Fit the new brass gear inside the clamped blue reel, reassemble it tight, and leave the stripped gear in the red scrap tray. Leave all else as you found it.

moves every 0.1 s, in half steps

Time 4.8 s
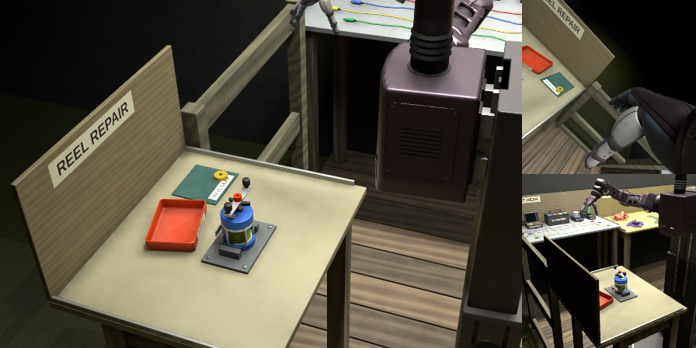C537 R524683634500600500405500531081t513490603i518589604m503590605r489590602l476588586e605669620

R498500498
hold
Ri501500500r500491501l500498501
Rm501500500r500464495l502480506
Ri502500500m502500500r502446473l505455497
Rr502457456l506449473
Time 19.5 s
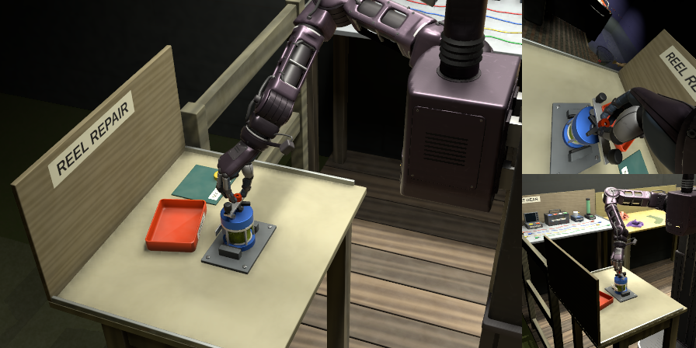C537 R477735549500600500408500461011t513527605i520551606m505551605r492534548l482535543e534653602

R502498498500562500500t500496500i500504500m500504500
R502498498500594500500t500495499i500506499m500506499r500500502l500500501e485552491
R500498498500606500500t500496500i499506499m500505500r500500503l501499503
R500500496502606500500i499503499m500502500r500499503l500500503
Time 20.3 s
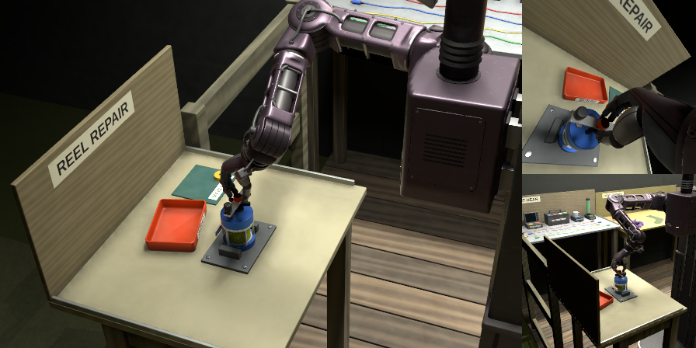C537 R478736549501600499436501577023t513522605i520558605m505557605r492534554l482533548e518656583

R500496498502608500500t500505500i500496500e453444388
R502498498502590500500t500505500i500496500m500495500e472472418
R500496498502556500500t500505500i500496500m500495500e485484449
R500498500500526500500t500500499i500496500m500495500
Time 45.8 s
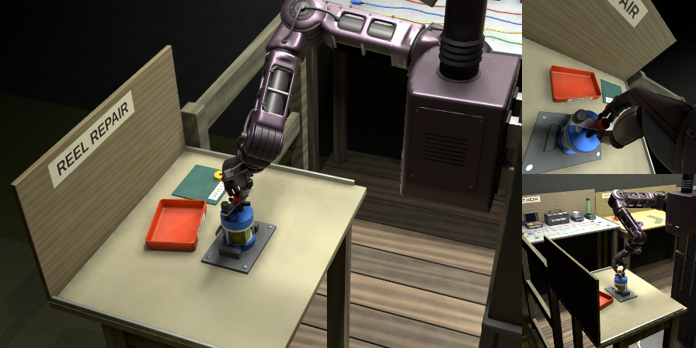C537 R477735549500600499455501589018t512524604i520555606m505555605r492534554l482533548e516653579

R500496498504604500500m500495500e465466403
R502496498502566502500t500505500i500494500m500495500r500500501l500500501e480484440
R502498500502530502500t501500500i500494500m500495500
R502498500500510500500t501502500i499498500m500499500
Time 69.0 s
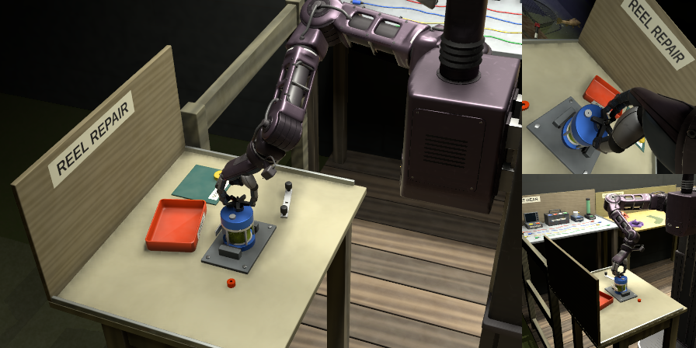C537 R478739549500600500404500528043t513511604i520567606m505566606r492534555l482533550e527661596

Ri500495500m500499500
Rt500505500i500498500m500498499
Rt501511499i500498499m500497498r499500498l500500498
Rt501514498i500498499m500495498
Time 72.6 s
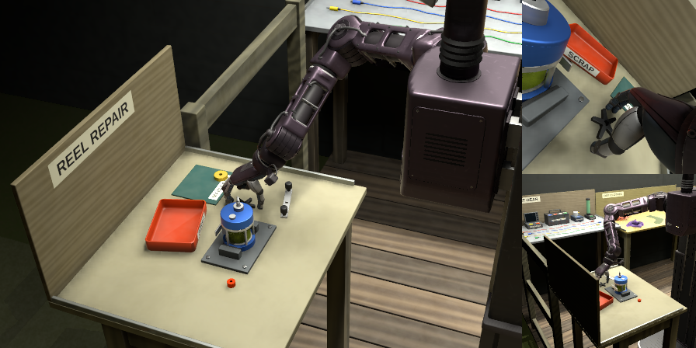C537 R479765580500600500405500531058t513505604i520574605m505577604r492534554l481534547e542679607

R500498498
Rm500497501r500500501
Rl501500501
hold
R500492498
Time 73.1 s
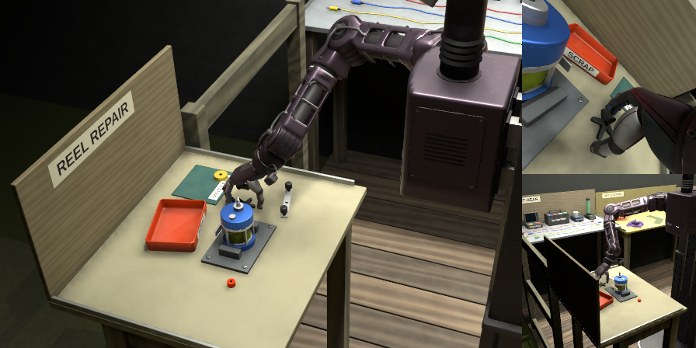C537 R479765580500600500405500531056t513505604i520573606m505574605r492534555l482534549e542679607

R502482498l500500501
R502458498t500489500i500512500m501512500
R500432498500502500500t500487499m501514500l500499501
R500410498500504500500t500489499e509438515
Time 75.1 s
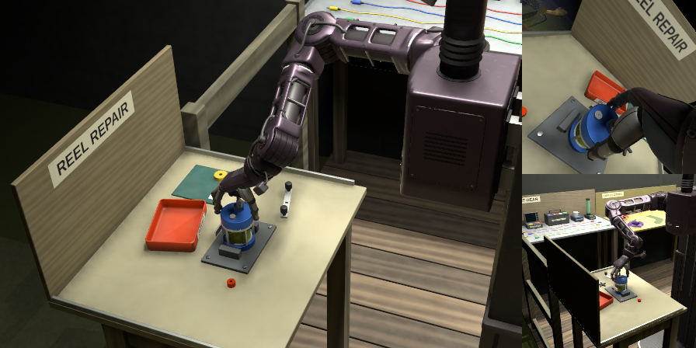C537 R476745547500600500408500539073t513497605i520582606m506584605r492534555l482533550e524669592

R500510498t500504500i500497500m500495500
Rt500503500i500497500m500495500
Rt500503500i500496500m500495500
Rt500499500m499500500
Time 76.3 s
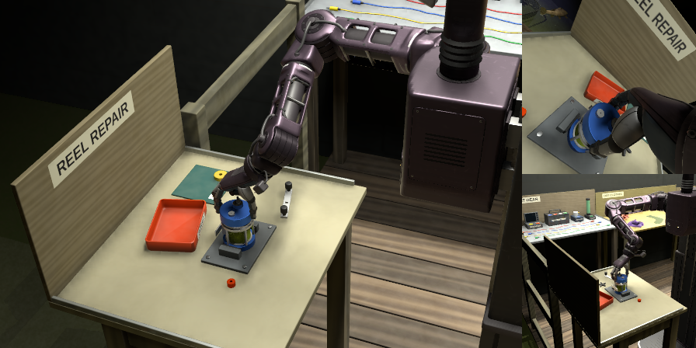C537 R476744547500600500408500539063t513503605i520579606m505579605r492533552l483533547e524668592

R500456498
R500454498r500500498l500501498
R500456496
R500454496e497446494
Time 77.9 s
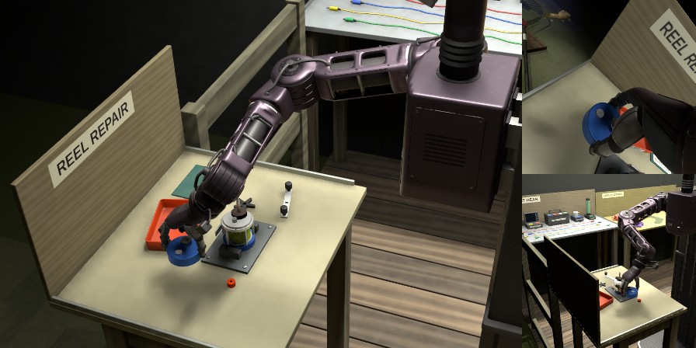C537 R451745517501600500408501539063t513503605i520579606m505578605r491536547l482535543e511677561

R500606496e528614475
R504588500e528592481
R504564502e525566484
R502542502e519542488
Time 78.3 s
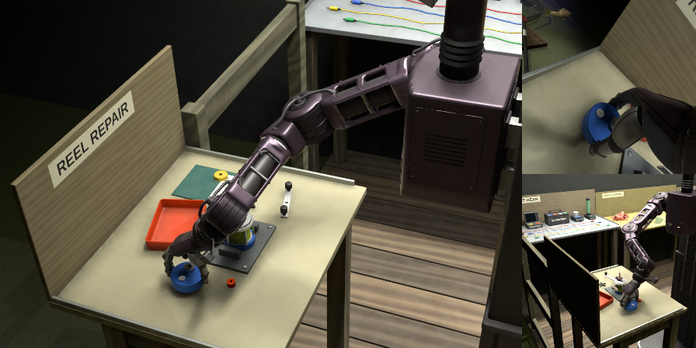C537 R451760517501600500408500539063t513503605i520579606m505578605r491536547l481535543e516695557

R502528500t500515500i500493501m500492500e513528491
R502514500t500505500i500498500m500497500e508520495
Rt500499500i500501500m500501500e506514499
R500500500t500497500i500503500m500503500
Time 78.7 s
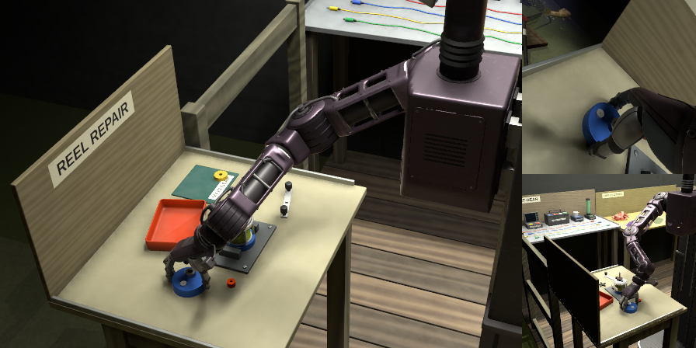C537 R451764517500600500408500539066t513501605i520580606m505580605r491536547l481535543e518700556

Rt500495500i500505500m500505500
Rt500491499i500507499m500509500r500500503l501498502
Ri500504499m500506500r500499503l501497503
Rr500498506l500499503
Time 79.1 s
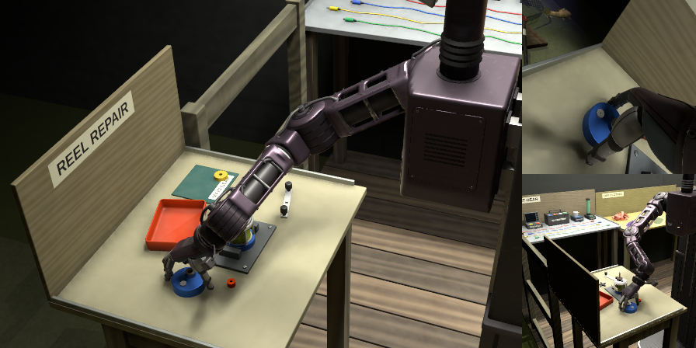C537 R451764517500600500408500539081t513492604i520587605m505588605r491535550l482533545e518700556

Ri500501500r500500504l500499502
Rr500500503l500500502
Rr500500502
Rr500500502
Rl501500501
Rr500500501l501500501
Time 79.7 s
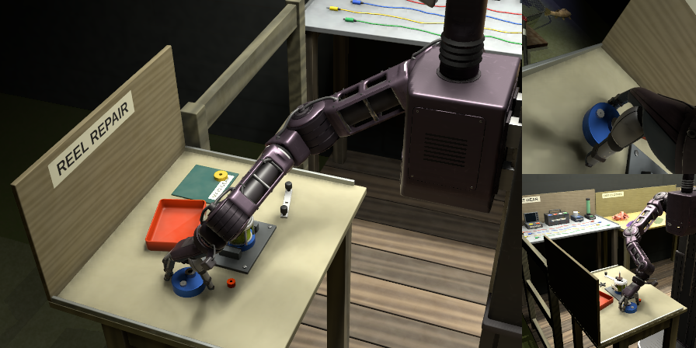C537 R451764517500600500408500539081t513491604i520588605m505588605r491534555l482533548e518700556

Rl500500501
Rr500499501l500500501
R502494500l500500502
R502482500
R502460500t500514501i500488501m500489500
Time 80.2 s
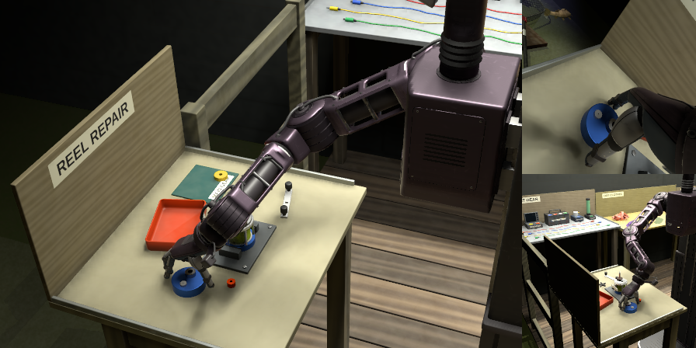C537 R451762517500600500408500539081t513492604i520587605m505587605r491534556l482533550e518699556

R502436498
R502414498500498500500t500512500i500490500m500489500
R502400498500496500500t500508499i500492499m500488500e483446530
R505400506500494500500t500500499i500502500m500499500e481428536
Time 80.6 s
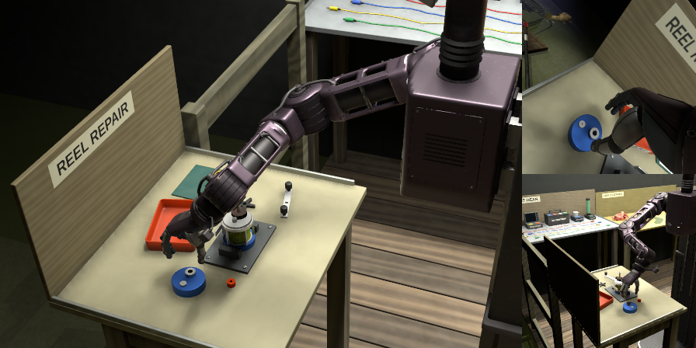C537 R451744517500600500407500537052t513507604i520572606m505572606r491533556l482533550e515692562

R513410513500494500500t500506500i500498500m500496500r500500499l500500499e484418542
R527432530500494498500t500503500i500496500m500496500r500501500l501500500e495418557
R540452544500496498500i500498499e506426566
R552472561500496500500i500497500e519432575
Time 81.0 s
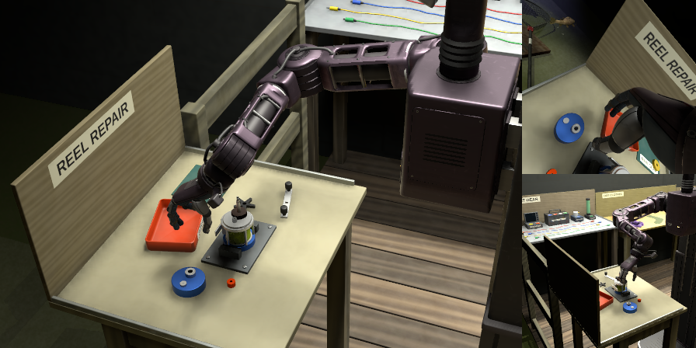C537 R457732524500600500406500534046t513511604i520571605m505568606r491534556l482533550e514677572

R563488574500494500500t500503500i500499500m500498499e530426582
R570498582500494498500t500508499i499496500m500496499r500500498l500500499e538424579
R574500583500494498500t500502500i500499500m500499500r500499500l499500500
R567502574500494498500t500498500i500499500m500501500l500500501
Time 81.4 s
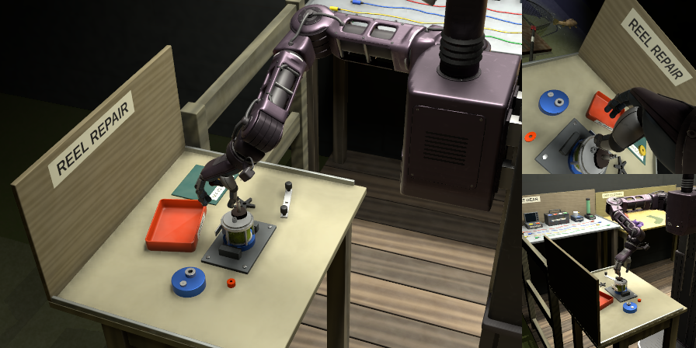C537 R470731541499600500405499530039t513515604i520568605m505566605r492534555l482533550e521664588

R556508561r500500501l500500501
R538518545500496498500i500499500m500502500
R523536526e511490515
R511550509500496500500
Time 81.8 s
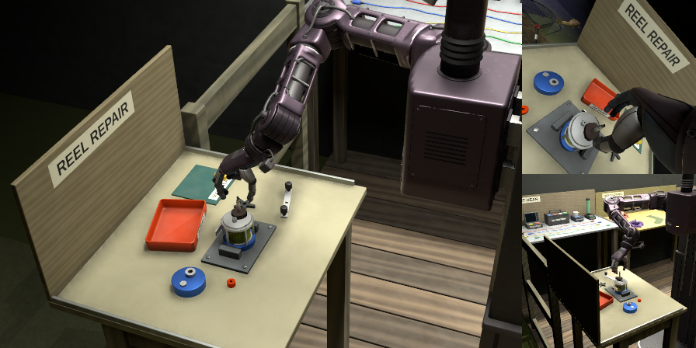C537 R477736549500600500404500527043t513512604i520568606m505568605r492534556l482533550e529664598

R504556502
R502552498t500505500i500495500m500495500
R502538500
R502522498t500505500i500495500m500495500
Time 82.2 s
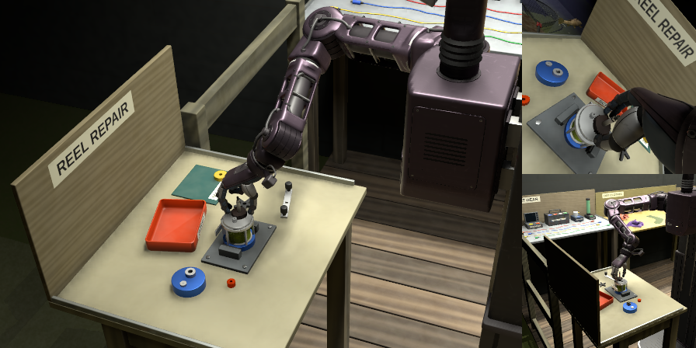C537 R478745550500600500404500527035t513515604i520563606m505563605r492534556l482533550e528669597

R500510498t500504500i500494500m500495500
R500502496t500504500i500494500m500495500
Ri500494500m500495500
Rt500499500i500499500m500495500
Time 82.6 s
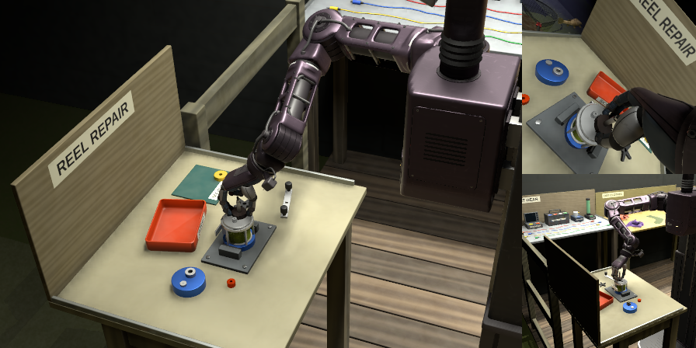C537 R477746549500600500404500527029t513518605i520559606m505558605r492534556l482533550e528670597

Rt500502500i500497499m500499500
Rt501507499i499495499m500498499r500500498l500500498
Rt501512498i499493498m500497498l501500498
Rt501509498i499494498r500500497
Ri499493499m500495499l501500498
Rt501508498r500500498
Rr500500498l500500498
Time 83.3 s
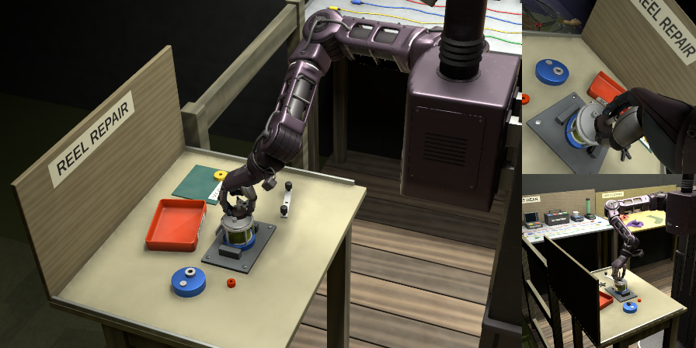C537 R477746549500600500404500527027t512519604i520559606m505558605r492534552l483533547e528670597

R502498496r500500498l500500498
hold
Rr500500498l500500498
Rt501510498i499492498r500500498
Rm500495498r500500498l500501498
R502496496r500501498
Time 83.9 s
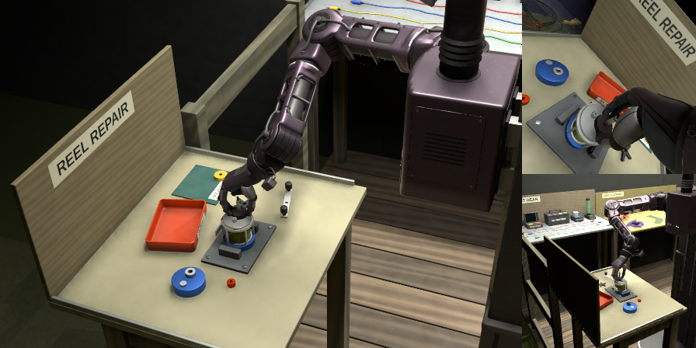C537 R477746549500600500404500527026t512519604i520559606m505558605r492533549l482533544e528670597

R502488496
R502476496
R502464496
R502456498
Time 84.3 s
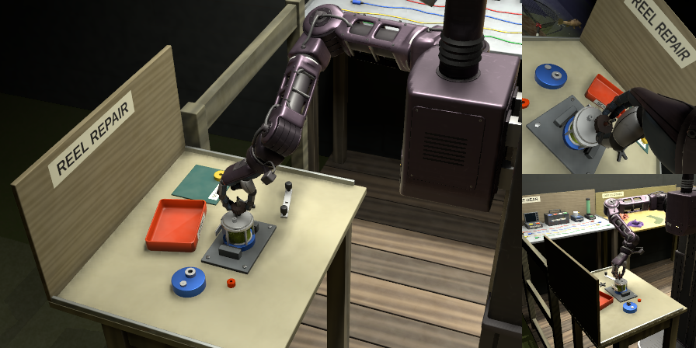C537 R477742549500600499404500527026t512519604i520558606m505558605r492534548l482534543e529668597

R502454496
R502452496
R498456498502498500500t503510498r500501499l500501499
R488460503i499493499m500496499e502468502
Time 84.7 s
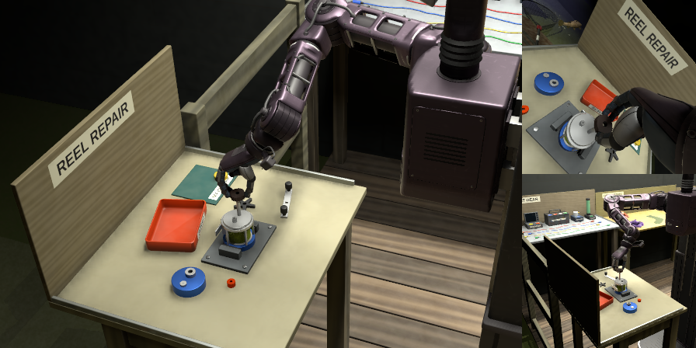C537 R477732549500600500403500526026t513519604i520558606m505558605r492535547l482535543e530662598

R467474511500494500500t502508499i500494499m500497499e498472496
R443486517500490500500r499501500
R418494528500484500500t500510498i499493498m500496499
R401502533500480500500t500511498
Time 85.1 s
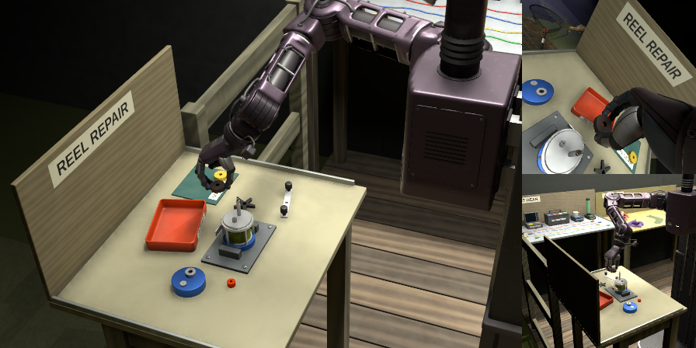C537 R464730554500600500402500518027t513518604i520558606m505557605r491536547l482535543e529658597

R397510534500478500500
R403524531500478502500e469520465
R420548526500478502500t502511498e470532463
R442570520500478502500
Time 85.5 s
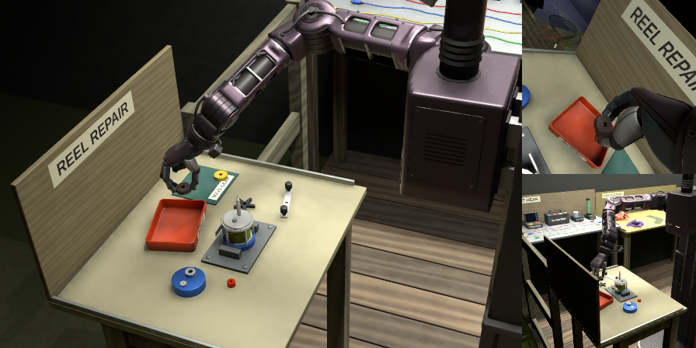C537 R446737560501600500400501503027t513519605i520558606m505557605r491536547l482535543e523662591

R465586511500480502500
R484590505502482502500
R496574500502486502500
R502550498500492500500
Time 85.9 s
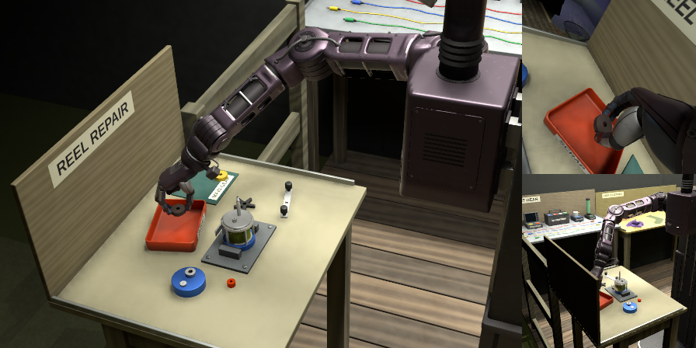C537 R443753561500600500400500491027t513519605i520558606m505557605r491536547l482535543e520674585

R502524496500496500500
hold
hold
Rt500511498
hold
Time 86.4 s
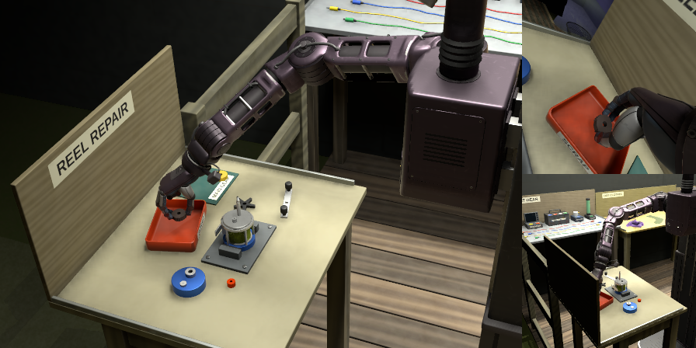C537 R443755561500600500400500490026t513519605i520558606m505557605r491536547l482535543e520677584

R502504498
R502514498
R502528500
R502538500e503538488
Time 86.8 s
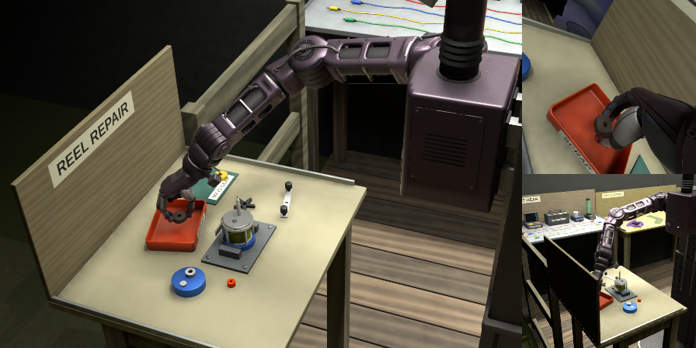C537 R443758561500600500400500490026t513519605i520558606m505557605r491536547l482535543e520679583

R500536500
R502528498
R502516498t500506499i500497499m500498499
R502508498t501500500i500499500m500499500
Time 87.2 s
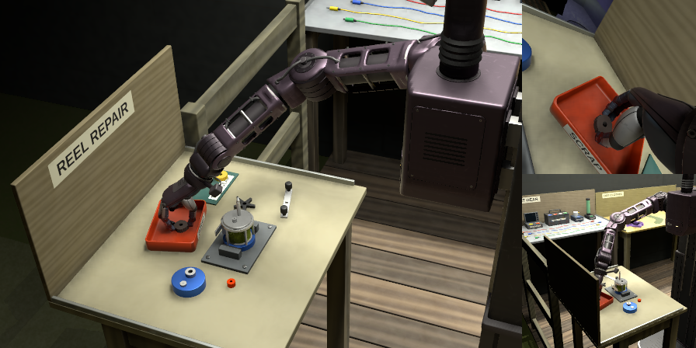C537 R443763561500600500400500490027t513519605i520558606m505557605r491536547l482535543e520685581

Rt500498500i500502500m500502500
Rt500496500i500504500m500504500
Rt500496500i500505500m500505500
Rt500497500i500505500m500504500r500500501l500500501
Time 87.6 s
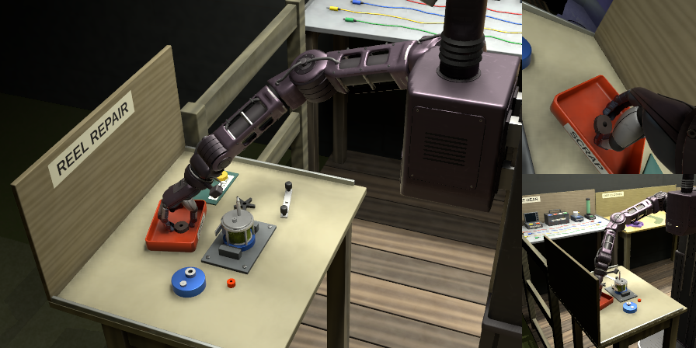C537 R443764562500600500400500490034t513515605i520562606m505561605r491536547l482535543e521685581

Rt500499500i500503500m500503500l500499503
Ri500501500r500498505l501497503
Rt500501500r500499503l500499503
Rl500500502
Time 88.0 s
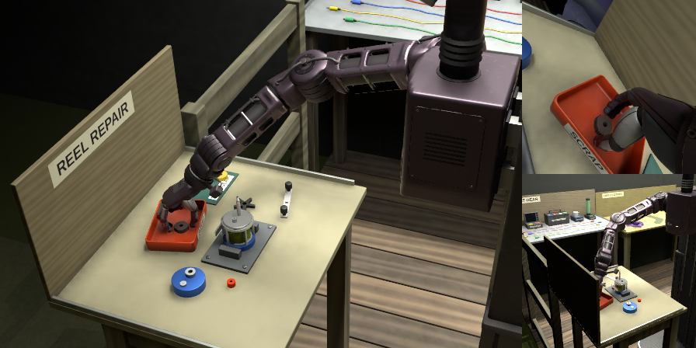C537 R443764561500600500400500490038t513514605i520565606m505564605r491534551l482533546e520685581

Rr501499503l500500501
Rl501500501
Rr500499503l501500501
R500496498r500500502l501500503
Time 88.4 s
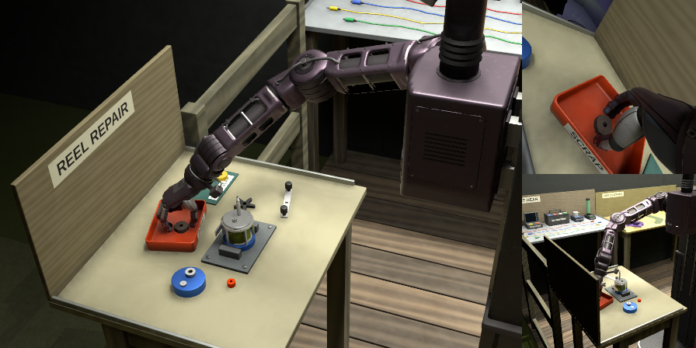C537 R443764561500600500400500490037t513514605i520565606m505564605r492533554l482533547e520685581

R500488498l500499502
R502476498500502500500t500497500i500503500m500504500l500500501
R502458500500504500500l500500501
R504448504500506500500t500497500m500503500
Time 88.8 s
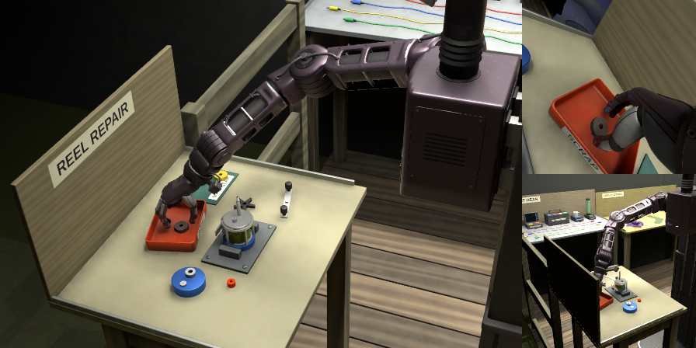C537 R443760562500600500400500492041t513513605i520567606m505567605r492534555l482533549e521682583

R509454513500510500500
R517472529500514500500
R525488552500520500500
R535494575500526500500e535488547
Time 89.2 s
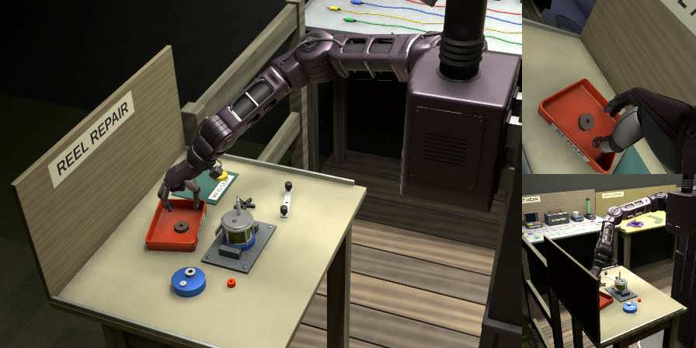C537 R445753568500600500400500501044t513511605i520567606m505568605r492534555l482533550e524678590

R542498588500530500500e543490552
R545498594500530500500e545494550
R545500594500530500500e547498546
R545500596500532500500e546496542
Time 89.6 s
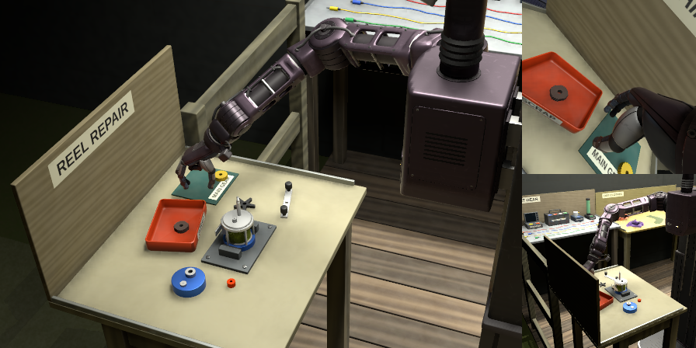C537 R454753587500600500402500522044t513511605i520567606m505568605r492534555l482533550e533676600

R545500592500530500500
R540500587502528500500
R532508567502524498500
R523514548500520500500
